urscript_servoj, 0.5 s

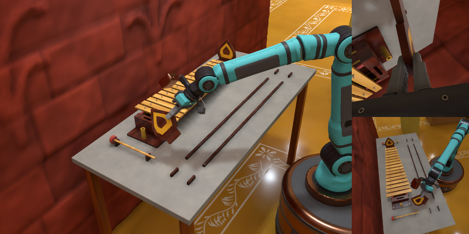R joints -11 5 100 -4 32 46, 839 149 969, 68 10 -73, 35 82 44, 10. Base. Camera 643 1367 1800, 11 -82 -56, -99 -10 -5
servoj([-0.1997, 0.0821, 1.7445, -0.0744, 0.5543, 0.8053])
rq_move(233)
set_base([0.000, 0.000, 0.0000])

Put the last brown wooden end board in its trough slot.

servoj([-0.2213, 0.1135, 1.7578, -0.9331, 0.5286, 1.4381])
rq_move(255)
